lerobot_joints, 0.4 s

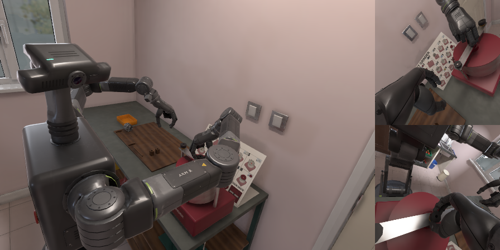R joints 91 5 -82 46 123 -100 -94, 494 11 289, 1 1 -100, -77 64 0, 24, tips 16 27 124, 24 66 125, 6 65 125, -10 43 56, -22 42 50. L joints 122 66 -110 111 94 -58 18, 462 258 348, 0 0 -100, -88 48 0, 41, tips 15 -19 124, 24 -75 126, 7 -75 125, -10 -40 66, -22 -39 60. Torso joints 383. Base. Camera -61 -550 812, 58 70 -43, 79 -60 8
{"right_j1.pos": 91.3, "right_j2.pos": 4.6, "right_j3.pos": -82.3, "right_j4.pos": 45.7, "right_j5.pos": 122.6, "right_j6.pos": -99.9, "right_j7.pos": -94.2, "right_grip.pos": 25, "right_thumb_x.pos": 15.8, "right_thumb_y.pos": 27.0, "right_thumb_z.pos": 124.0, "right_index_x.pos": 23.7, "right_index_y.pos": 66.2, "right_index_z.pos": 125.1, "right_middle_x.pos": 6.1, "right_middle_y.pos": 64.8, "right_middle_z.pos": 124.5, "right_ring_x.pos": -10.0, "right_ring_y.pos": 43.3, "right_ring_z.pos": 55.6, "right_little_x.pos": -21.9, "right_little_y.pos": 41.6, "right_little_z.pos": 50.3, "left_j1.pos": 122.0, "left_j2.pos": 65.7, "left_j3.pos": -110.4, "left_j4.pos": 111.1, "left_j5.pos": 94.4, "left_j6.pos": -58.3, "left_j7.pos": 17.5, "left_grip.pos": 43, "left_thumb_x.pos": 15.1, "left_thumb_y.pos": -18.9, "left_thumb_z.pos": 124.4, "left_index_x.pos": 23.7, "left_index_y.pos": -74.9, "left_index_z.pos": 125.6, "left_middle_x.pos": 6.5, "left_middle_y.pos": -74.8, "left_middle_z.pos": 125.2, "left_ring_x.pos": -9.9, "left_ring_y.pos": -40.1, "left_ring_z.pos": 66.2, "left_little_x.pos": -21.6, "left_little_y.pos": -39.4, "left_little_z.pos": 59.9, "t1.pos": 382.6, "forward.pos": 0.0, "left.pos": 0.0, "turn_left.pos": 0.0}

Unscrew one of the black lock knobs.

{"right_j1.pos": 91.7, "right_j2.pos": 1.3, "right_j3.pos": -82.8, "right_j4.pos": 40.6, "right_j5.pos": 122.2, "right_j6.pos": -104.9, "right_j7.pos": -100.6, "right_grip.pos": 29, "right_thumb_x.pos": 15.0, "right_thumb_y.pos": 25.3, "right_thumb_z.pos": 124.1, "right_index_x.pos": 23.7, "right_index_y.pos": 68.9, "right_index_z.pos": 125.0, "right_middle_x.pos": 6.1, "right_middle_y.pos": 68.0, "right_middle_z.pos": 124.5, "right_ring_x.pos": -9.7, "right_ring_y.pos": 42.8, "right_ring_z.pos": 55.8, "right_little_x.pos": -21.4, "right_little_y.pos": 41.4, "right_little_z.pos": 50.7, "left_j1.pos": 122.0, "left_j2.pos": 65.6, "left_j3.pos": -110.4, "left_j4.pos": 111.1, "left_j5.pos": 94.3, "left_j6.pos": -58.2, "left_j7.pos": 17.6, "left_grip.pos": 43, "left_thumb_x.pos": 15.3, "left_thumb_y.pos": -18.7, "left_thumb_z.pos": 124.4, "left_index_x.pos": 23.8, "left_index_y.pos": -74.3, "left_index_z.pos": 125.6, "left_middle_x.pos": 6.8, "left_middle_y.pos": -74.6, "left_middle_z.pos": 125.3, "left_ring_x.pos": -10.2, "left_ring_y.pos": -40.2, "left_ring_z.pos": 66.8, "left_little_x.pos": -21.1, "left_little_y.pos": -39.6, "left_little_z.pos": 60.0, "t1.pos": 382.6, "forward.pos": 0.0, "left.pos": -0.1, "turn_left.pos": 0.0}
